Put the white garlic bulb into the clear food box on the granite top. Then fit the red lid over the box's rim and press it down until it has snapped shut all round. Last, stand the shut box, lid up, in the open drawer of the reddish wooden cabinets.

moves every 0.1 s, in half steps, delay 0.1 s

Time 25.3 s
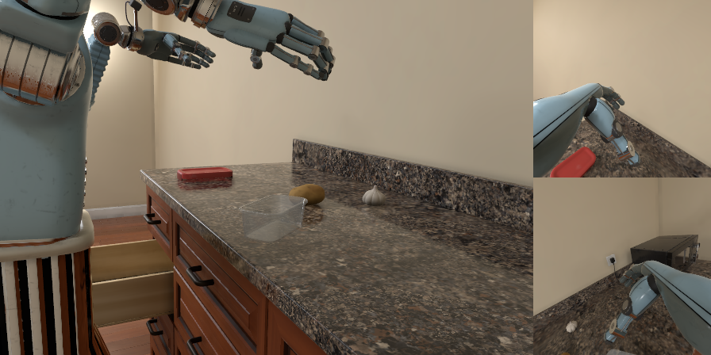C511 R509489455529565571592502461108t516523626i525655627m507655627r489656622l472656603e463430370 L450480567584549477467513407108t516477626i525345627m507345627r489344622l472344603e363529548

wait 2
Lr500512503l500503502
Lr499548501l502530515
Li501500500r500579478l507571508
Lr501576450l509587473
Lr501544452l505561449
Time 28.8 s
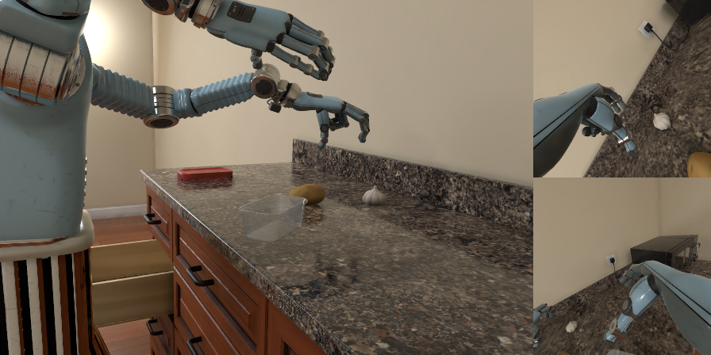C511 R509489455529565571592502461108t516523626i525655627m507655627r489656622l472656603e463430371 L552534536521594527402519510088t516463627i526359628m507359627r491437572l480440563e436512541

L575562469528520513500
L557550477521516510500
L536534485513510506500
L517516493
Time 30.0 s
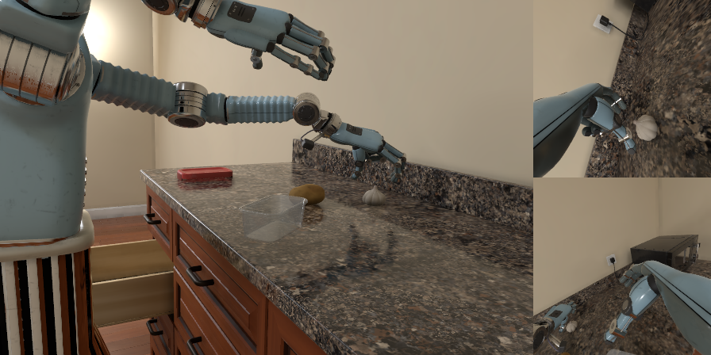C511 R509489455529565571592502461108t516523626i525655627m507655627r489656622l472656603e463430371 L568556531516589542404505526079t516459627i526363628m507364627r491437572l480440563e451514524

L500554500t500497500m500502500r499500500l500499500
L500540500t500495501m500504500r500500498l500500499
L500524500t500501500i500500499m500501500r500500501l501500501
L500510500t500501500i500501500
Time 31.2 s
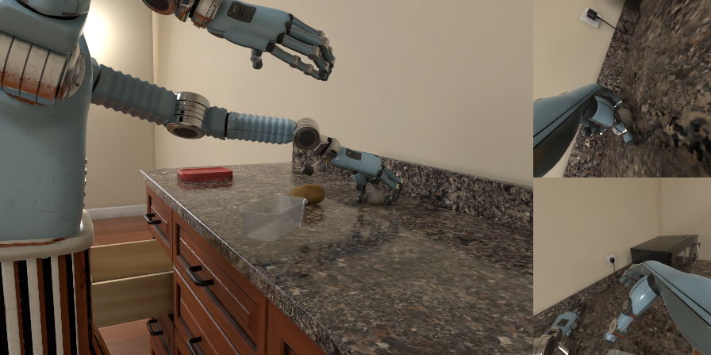C511 R509489454529565571592502461108t516523626i525655627m507655627r489656622l472656603e463430370 L569567530517589542404506527054t516446628i525376627m507375628r491437572l479439563e451517520

Lt500499500i500500501m500502499r500500496l501500496
Lt500496500i499500500m500504499
Lr500500496l501500496
Lt500492500i500504500m500507500r500500496l501500497
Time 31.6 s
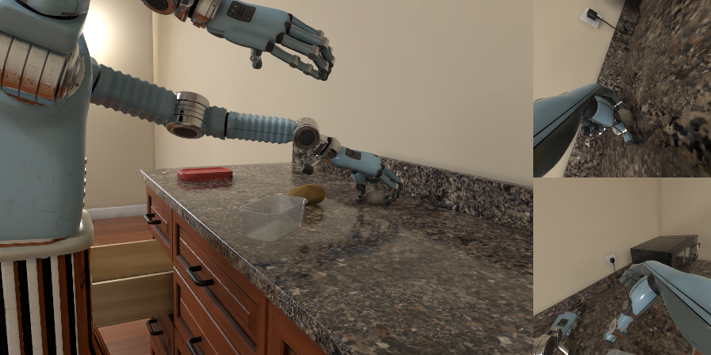C511 R509489454529565571592502461108t516523626i525655627m507655627r489656622l472656603e463430370 L568567530517589542404505527054t516446628i525375627m507374627r491438568l480439559e451517521

L497500502i500505500r500500496l501500497
L496488501m500508499r499500496l501500497
L495468496r499500496l500500497
L491436489500502500500
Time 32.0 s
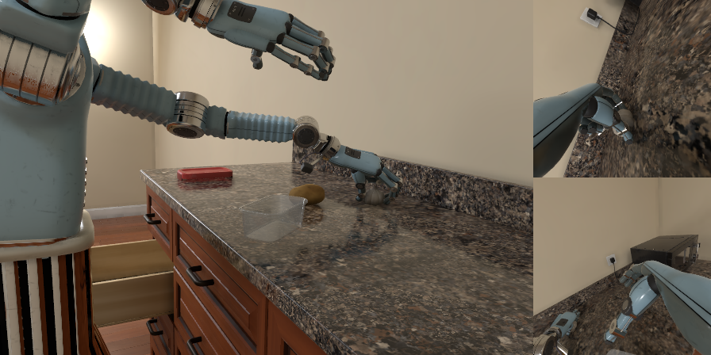C511 R509489455529565571592502461108t516523626i525655627m507655627r489656622l472656603e463430370 L568564530516589542404505527051t516444628i525377627m507376627r491438564l479439555e450516523

L482416483498506501500t500493500i500504500r500500496l500500497
L466416470497518502500e474468551
L450430454495530503500r500499497l500499497e463474556
L437456441494540506500
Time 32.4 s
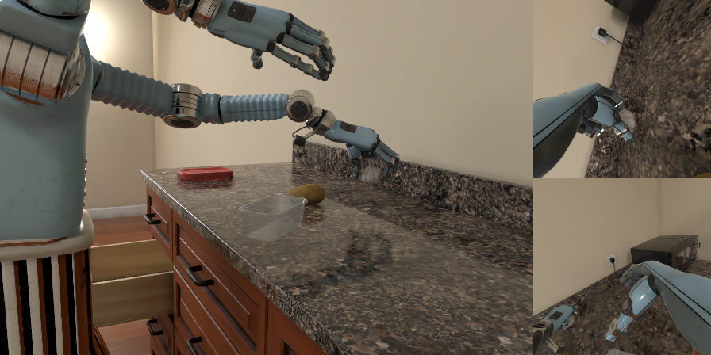C511 R509489455529565571592502461108t516523626i525655627m507655627r489656622l472656603e463430370 L561547523521590538408505539051t516444628i526377627m507376627r491438560l479439552e444511533

L428480435493548507500
L427492434492550506500r499498499
L427498434490552507500
L427500434490552507500
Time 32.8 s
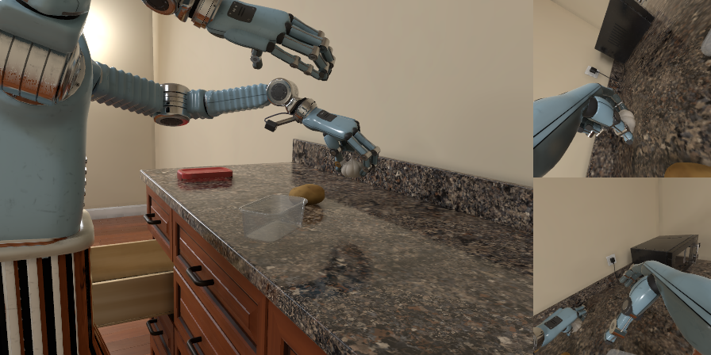C511 R509489455529565571592502461108t516523626i525655627m507655627r489656622l472656603e463430370 L546545508529593525428504569051t516444628i526377627m507376627r490437558l478438551e436513541

L429500434490552507500
L428502433491552508500
L428500433491552508500
L428500433490552507500
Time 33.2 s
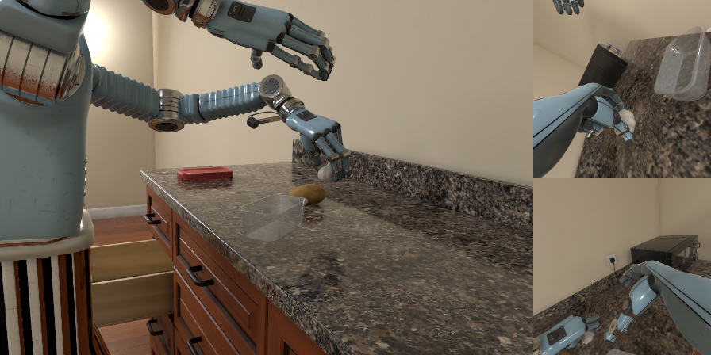C511 R509489455529565571592502461108t516523626i525655627m507655627r489656622l472656603e463430370 L530545493531595508459506591051t516444628i526377627m507376627r490436558l478438551e434516541

L428500433492552506500
L429502434492552506500e514508486
L431500433491550508500
L432500435491550508500
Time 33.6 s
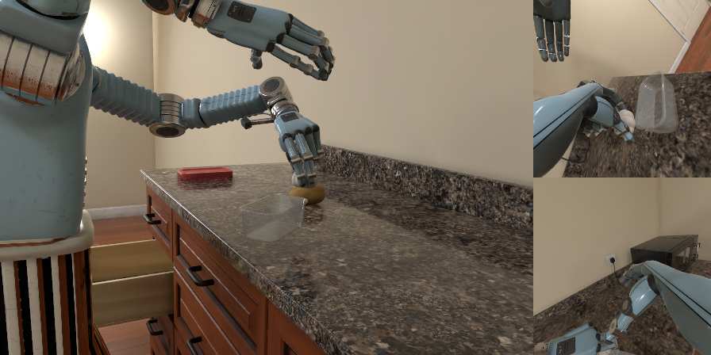C511 R509489455529565571592502461108t516523626i525655627m507655627r489656622l472656603e463430370 L515545477527596491496511599051t516444628i526377627m507376627r490436558l478438551e436519538

L437500439492548506500
L454500454493536504500
L470500470496522505500
L484500484498512504500
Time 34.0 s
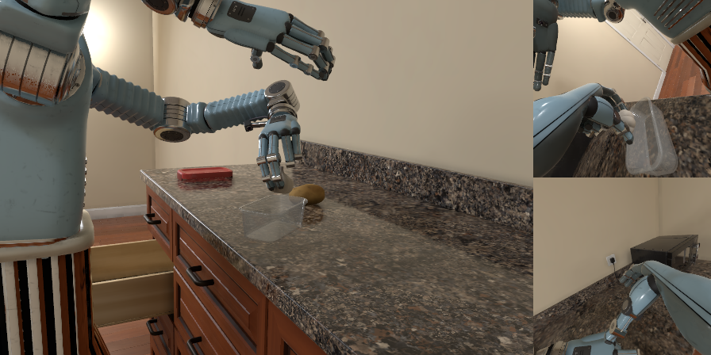C511 R509489455529565571592502461108t516523626i525655627m507655627r489656622l472656603e463430370 L504545467520596480522515596051t516444628i526377627m507376627r490436558l478438551e440521533

hold
hold
hold
L497512499499500498500
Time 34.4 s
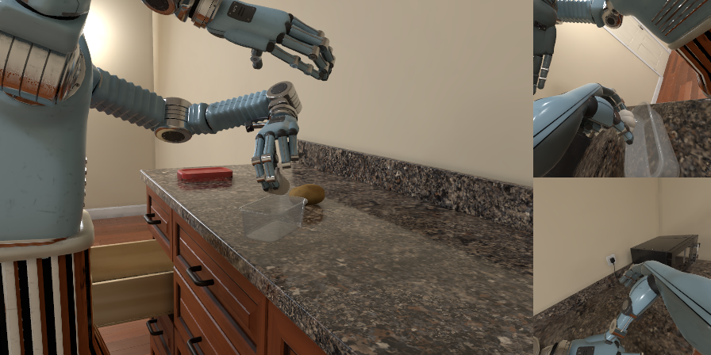C511 R509489455529565571592502461108t516523626i525655627m507655627r489656622l472656603e463430370 L504545466518596479524516596051t516444628i526377627m507376627r490436558l478438551e440521533

L496526498501498497500
L498544497
L499556498
L499560498e491522494
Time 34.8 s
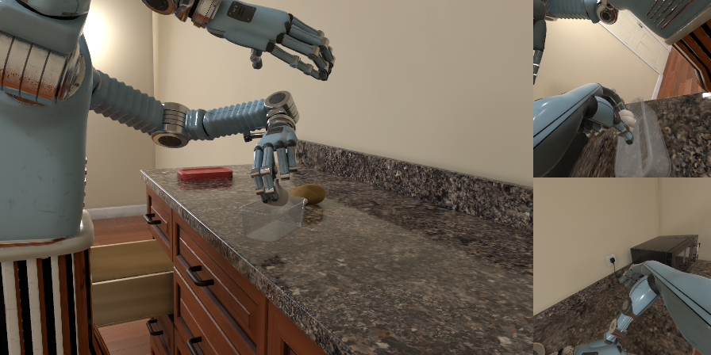C511 R509489455529565571592502461108t516523626i525655627m507655627r489656622l472656603e463430370 L503555466520596480524515596051t516444628i526377627m507376627r490436558l478438551e438526532

L499552498499500498500
L500538500
L498524501
L498510501
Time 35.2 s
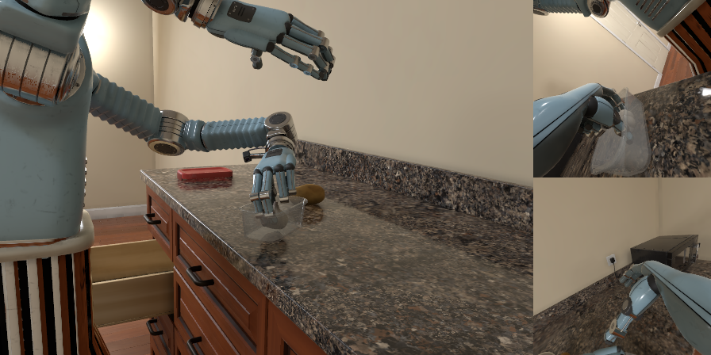C511 R509489455529565571592502461108t516523626i525655627m507655627r489656622l472656603e463430370 L503564465520596479524516596051t516444628i526377627m507376627r490436558l478438551e437529530

Lt501493500i499504500m500507500r500499499
L500500500
hold
Lt501495500i499503500m500505500
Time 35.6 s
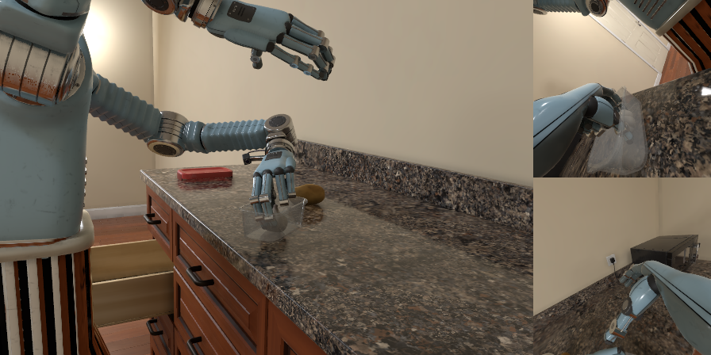C511 R509489455529565571592502461108t516523626i525655627m507655627r489656622l472656603e463430370 L503564465520596479524516596051t517444628i525377627m507376628r490436557l478438551e437530530

L500498500t500498500i500501500m500502500
L500498500501500502500t500501500i500499500m500499500
Lt499503500i500497500m500497500
L499498498t499505500i500495500m500495500
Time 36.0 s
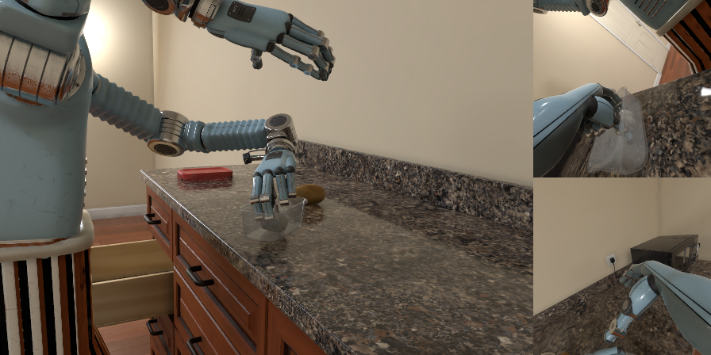C511 R509489455529565571592502461108t516523626i525655627m507655627r489656622l472656603e463430370 L503564465520596480524515596055t517446628i525376627m507374628r490436557l478438551e437529530

Lt499508500i500492500m500493500r500501506l501502504
Lt500506500i500495500m500495500r500501505l502503505
Lm500498500r500501509l501501507
Lr500500505l501500504
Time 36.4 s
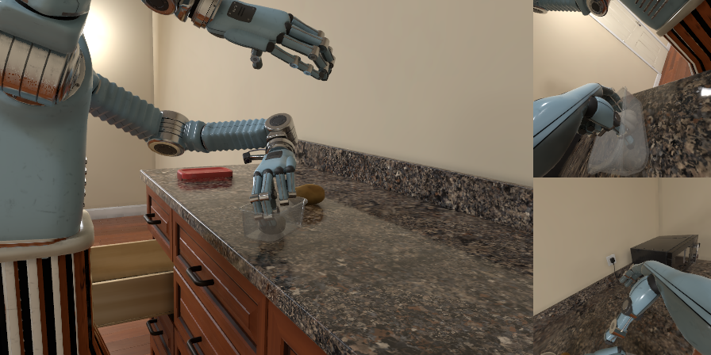C511 R509489455529565571592502461108t516523626i525655627m507655627r489656622l472656603e463430370 L503564465520596480524515596068t516453628i525369627m507368628r491437563l479440556e437529530

L500496500l501500503
L498484501r500500503l501500502
L497464502l501500502
L496434505r500500503l501500502
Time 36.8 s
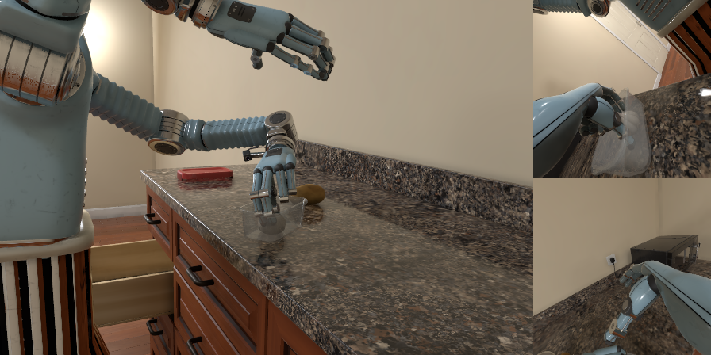C511 R509489455529565571592502461108t516523626i525655627m507655627r489656622l472656603e463430370 L503560466520596480523515596068t516453628i525369627m507368628r491437568l479440560e438528531

L494412509500496500500r500500503l501500502
L487414528498480504500l501499502e471468546
L477430549494464506500e440478564
L471460565494452509500
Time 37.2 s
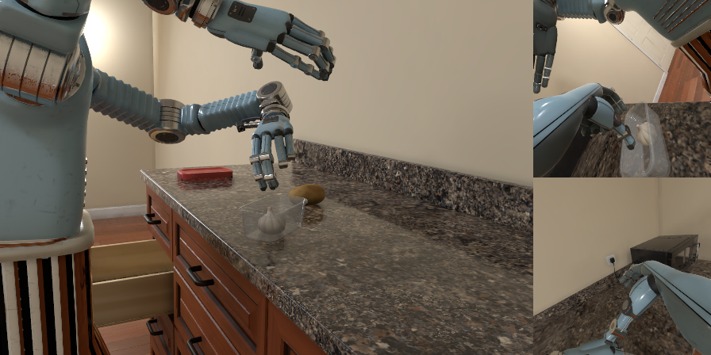C511 R509489454529564571592502461108t516523626i525655627m507655627r489656622l472656603e463430370 L500542472521596482509517598068t516453628i525369627m507368628r491437571l480440563e431521541

L471486572494444509500
L472498577492440510500
L472498577492440510500
L472498574492440510500
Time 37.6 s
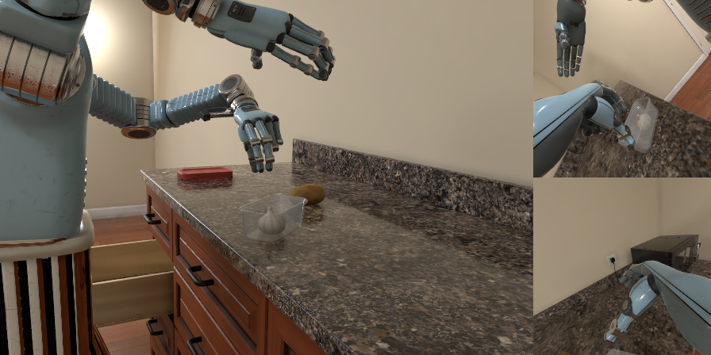C511 R509489455529565571592502461108t516523626i525655627m507655627r489656622l472656603e463430370 L494540489521597487463521591068t516453628i525369627m507368628r491437571l480439563e406521553

L472498574494442509500
L472498574495442511500
L474498576495440511500e402438520
L474498576494440509500e410428512
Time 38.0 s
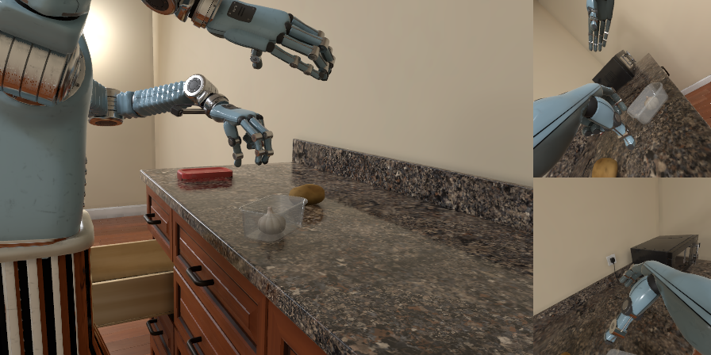C511 R509489455529565571592502461108t516523626i525655627m507655627r489656622l472656603e463430370 L488539506519598491425520563068t516453628i525369627m507368628r491437571l480439563e383511559

L471500575492440510500
L472500574492440510500
L472498574493442507500
L472500574493442507500
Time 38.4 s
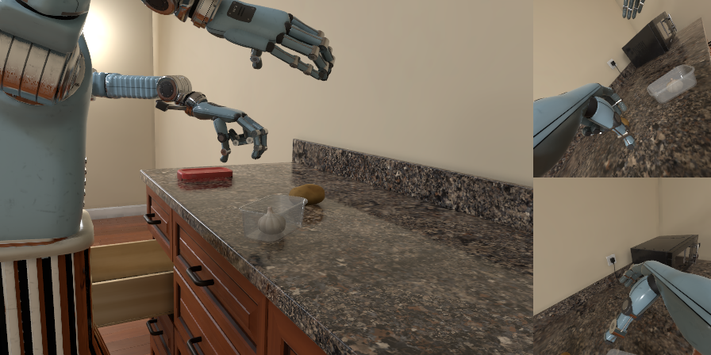C511 R509489455529565571592502461108t516523626i525655627m507655627r489656622l472656603e463430370 L481539523516598494404517522068t516453628i525369627m507368628r491437571l480439563e367496558

L472504577492440506500e453498488
L473504578492438503500
L472506581493436500500
L471506579492438498500
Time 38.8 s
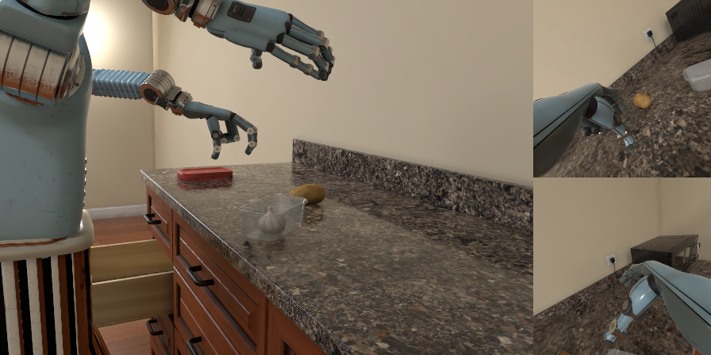C511 R509489455529565571592502461108t516523626i525655627m507655627r489656622l472656603e463430370 L475540539517598495404515476068t516453628i525369627m507368628r491437571l480439563e358499555

L471508579493438497500
L470512581492436496500
L470514581491436494500
L470514578494438494500
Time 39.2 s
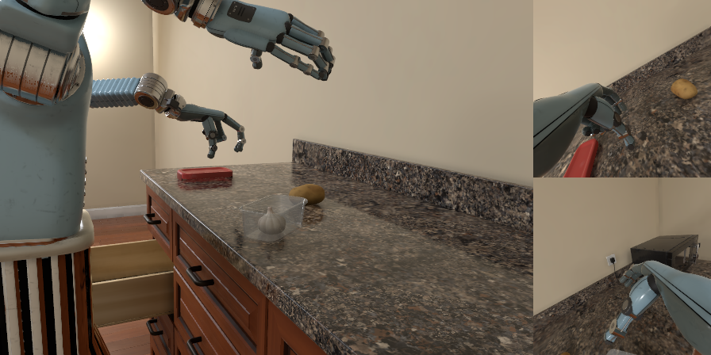C511 R509489455529565571592502461108t516523626i525655627m507655627r489656622l472656603e463430370 L469542557523597497426516435068t516453628i525369627m507368628r491437571l480439563e356510553

L469514576494438494500
L469516576493438493500e528546495
L469516576493438493500e535542498
L469516576493438493500e542542498
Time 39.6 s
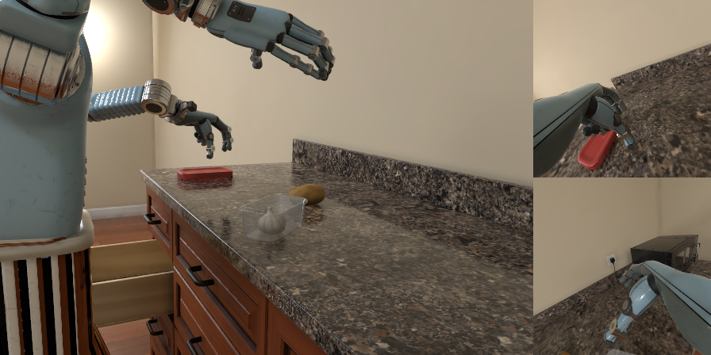C511 R509489455529565571592502461108t516523626i525655627m507655627r489656622l472656603e463430370 L462544574529595505464515408068t516453628i525369627m507368628r491437571l480439563e361520552

L471516575493438493500e549540498
L472518574491438494500e555534499
L472518574491438494500e559530499
L473516571491440494500e559524499
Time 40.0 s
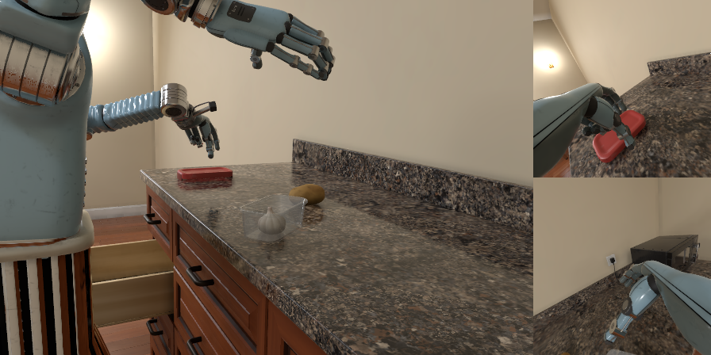C511 R509489455529565571592502461108t516523626i525655627m507655627r489656622l472656603e463430370 L456547591532594513510511401068t516453628i525369627m507368628r491437571l480439563e371527552

L474516566493444493500e557518498
L479514548494456494500
L488510529496470498500
L494506513
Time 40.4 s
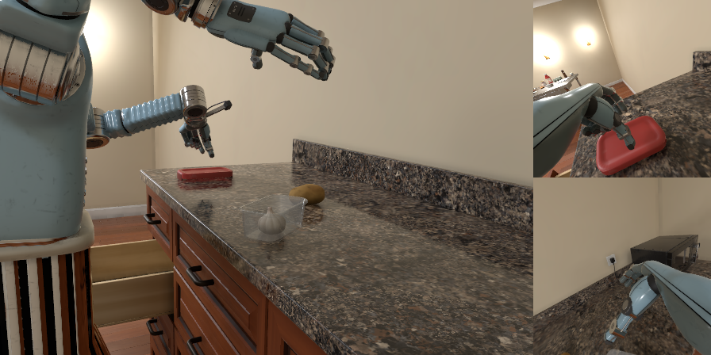C511 R509489455529565571592502461108t516523626i525655627m507655627r489656622l472656603e463430371 L451549603531593520542506410068t516453628i525369627m507368628r491437571l480439563e381529552

L498504501498496501500
hold
hold
Lm500500499
Lt500503500i500496500m500499499r499500501
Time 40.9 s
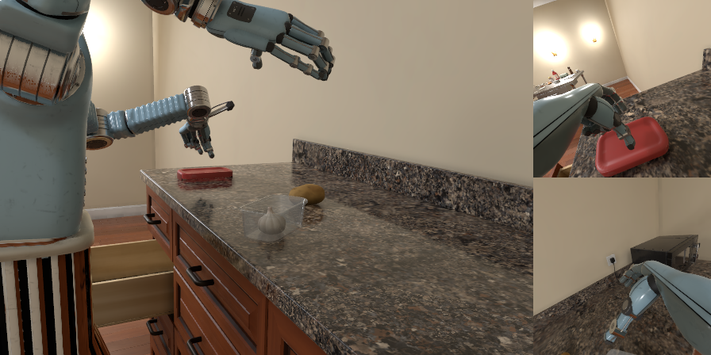C511 R509489455529565571592502461108t516523626i525655627m507655627r489656622l472656603e463430370 L451549603530593520544505410068t516453628i525369627m507369628r491437571l480439563e382530552

Lt500511500i500489501m500493500r499500513l501501507
Lt500512501i500483501m500485501r497476542l501494533
Lt500520498i499482499m500480500r497433552l497459554
Lt500516498i499487499m499484499r497414536l490417539
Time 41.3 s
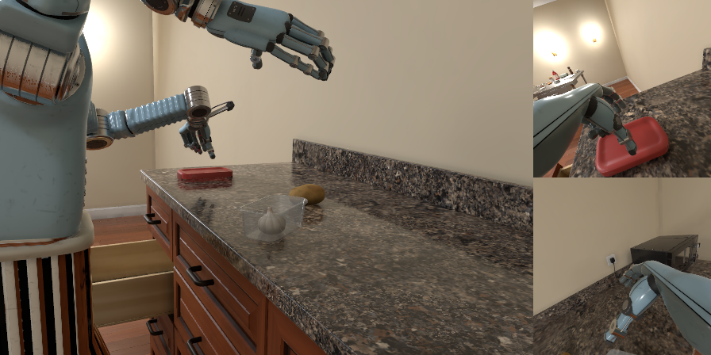C511 R509489455529565571592502461108t516523626i525655627m507655627r489656622l472656603e463430370 L451549603530593520544505410096t516466629i525352628m507354628r488416614l481433598e382530552

Lt500513497m499490499r500436511l492418511
Li500497500r502472497l494445486
Lr501486496l501481489
Ll500492493
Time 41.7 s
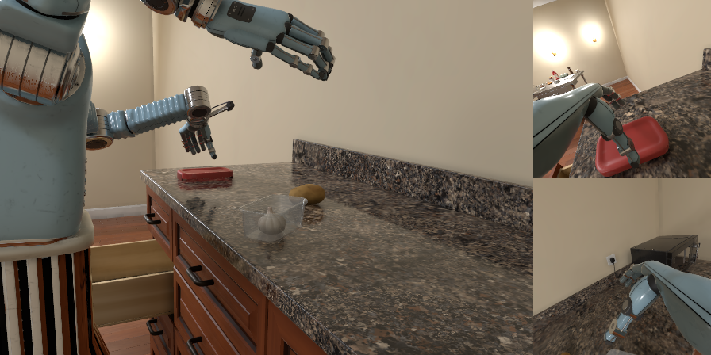C511 R509489455529565571592502461108t516523626i525655627m507655627r489656622l472656603e463430370 L451549603530593520544505410108t516479626i525345628m506345627r489351624l472350608e382530552

Ll500494495
hold
L500500500t500498500i500504500m500504500r500504500l500499499
L500514500t500497500
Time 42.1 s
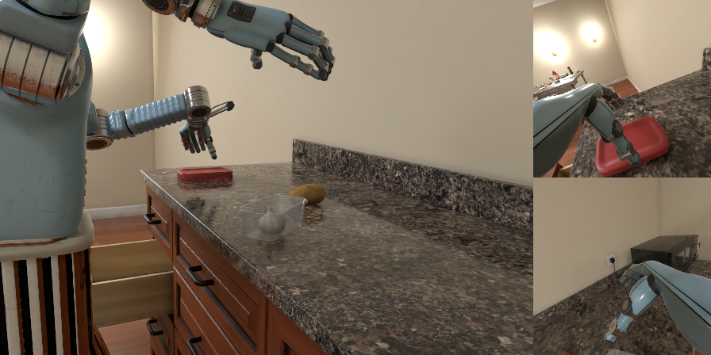C511 R509489455529565571592502461108t516523626i525655627m507655627r489656622l472656603e463430370 L451549603530593520544505410108t516476627i525346628m506345627r488345622l472345604e382530552

L501532502t500497500
L501554502
L503570501
L502562499e495520489
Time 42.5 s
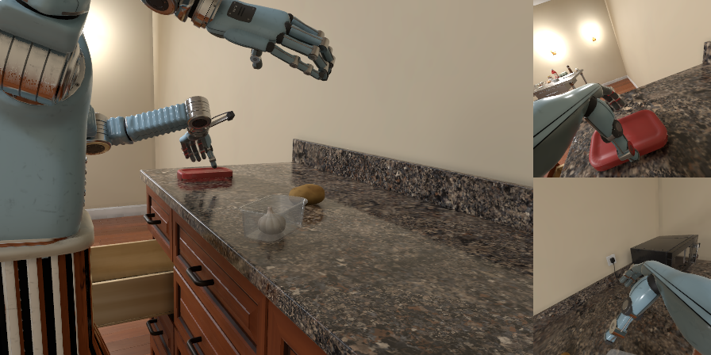C511 R509489455529565571592502461108t516523626i525655627m507655627r489656622l472656603e463430370 L451561604530593520544505410108t517473627i525349628m506348627r488348622l472347605e381535549

L499542498
L499522498
hold
Ll500502502
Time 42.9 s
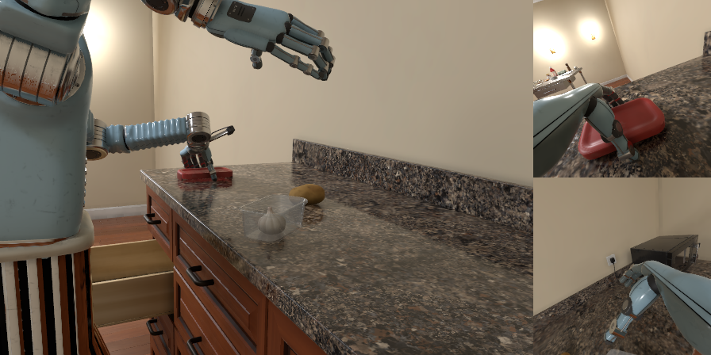C511 R509489455529565571592502461108t516523626i525655627m507655627r489656622l472656603e463430370 L451567603530593520544505410108t517473627i525349628m506348627r488348622l473346605e380536548

hold
hold
Lt500496501i500505500m500505500r500505500
L498500501
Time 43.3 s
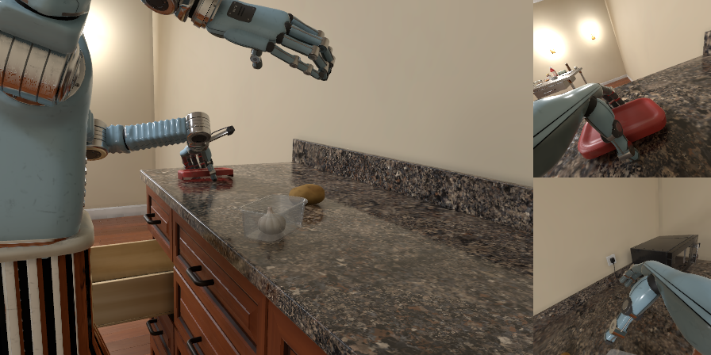C511 R509489455529565571592502461108t516523626i525655627m507655627r489656622l472656603e463430370 L451567603530593520544505410106t517472627i525350628m506349627r488349622l473348606e380536548

Lm500505500r500505500l500499500
Lt499498501i500504500m500504500r500504500
Lt499497500
L500500500t499496501i500501500m501500500
Lm501500500r500504500
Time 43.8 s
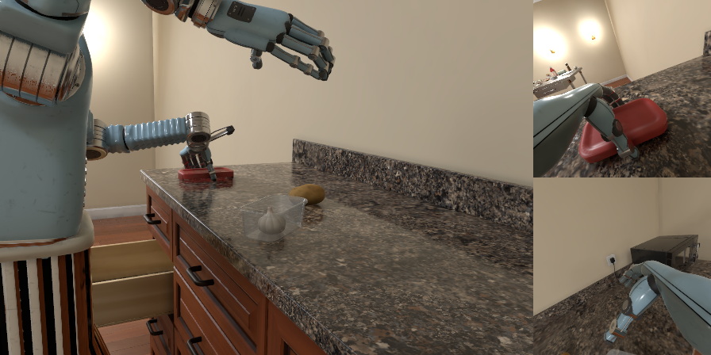C511 R509489455529565571592502461108t516523626i525655627m507655627r489656622l472656603e463430370 L451567603530593520544505410097t516469628i524356627m506356627r488355622l473348606e380536548

Li500500501r500504500
Lt500498500i500502500
L500500500r500501500
Li500503501
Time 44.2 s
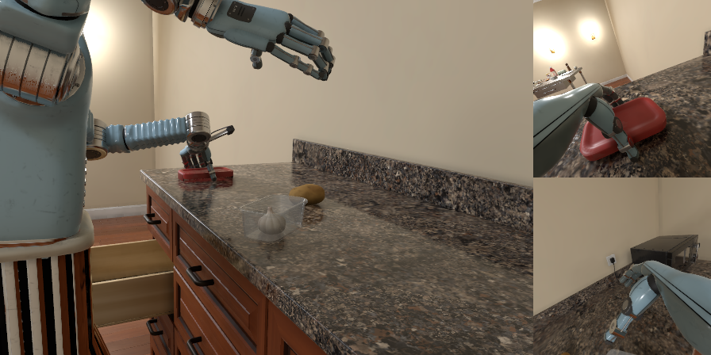C511 R509489455529565571592502461108t516523626i525655627m507655627r489656622l472656603e463430370 L451566603530593520544505410102t516472628i524353627m507354627r488355622l473348606e380536548

L500500500500498500500
hold
Li500503500
hold
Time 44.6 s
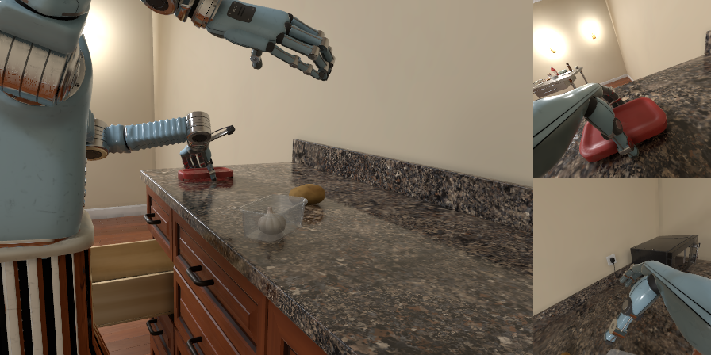C511 R509489455529565571592502461108t516523626i525655627m507655627r489656622l472656603e463430370 L451566604530593520545505411096t516467628i524355628m507355627r488356622l473348606e381536548

Lr500502501
L500500500501502502500i500502501r500501501
hold
Lr501501501
